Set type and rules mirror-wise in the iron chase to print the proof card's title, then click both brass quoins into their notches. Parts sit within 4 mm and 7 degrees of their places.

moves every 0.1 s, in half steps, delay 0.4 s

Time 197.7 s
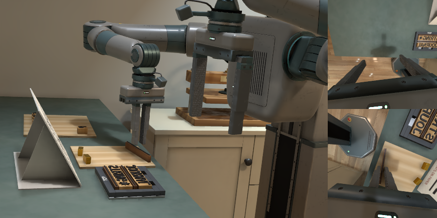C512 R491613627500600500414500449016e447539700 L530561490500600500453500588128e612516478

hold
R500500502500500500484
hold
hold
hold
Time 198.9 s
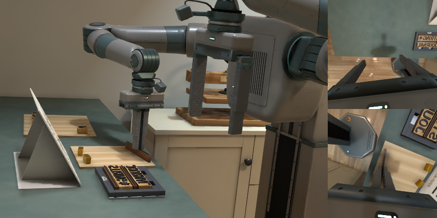C512 R491616627500600500414500449008e447540699 L530561490500600500453500588128e612516478

R508464448500506500500
R513476411500510500500e497484399
R518482382500514500500e503486372
R522486353500516502500e509492347
R526492338498518500500e522496337
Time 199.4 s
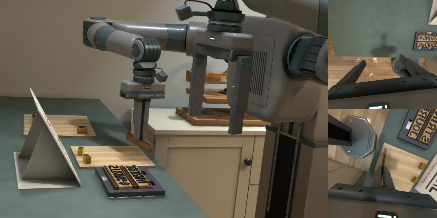C512 R491608625500600500414500450008e447535698 L530561490500600500453500588128e612516478

R526498328498518500500
R526504328496518501500
R525508343496518503500
R522512365496516503500
R517514400
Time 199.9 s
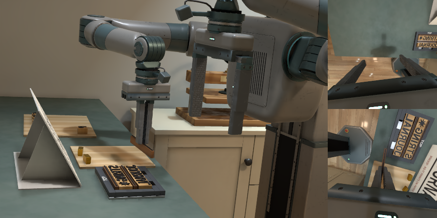C512 R495605600500600501409501458008e448533674 L530561490500600500453500588128e612516478

R510516432498508500500
R506512463
R502506484
hold
R500498500498500500500
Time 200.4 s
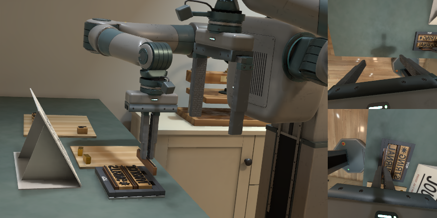C512 R499607573500600501405500468008e456534647 L530561490500600500453500588128e612516478

hold
hold
hold
hold
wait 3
R501512504
